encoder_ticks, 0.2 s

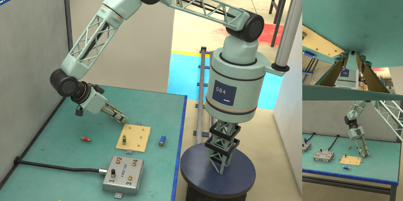R joints 19 64 75 -1 86 -1, 694 -242 910, -68 21 -71, -31 -95 1, 33. Torso joints 197. Base. Camera 1625 582 1771, -69 -49 -53, -60 80 5
2269,2773,2901,2034,3031,2040,33,197,0,0,2048

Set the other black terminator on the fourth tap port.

2270,2772,2903,2037,3029,2035,0,197,0,0,2048
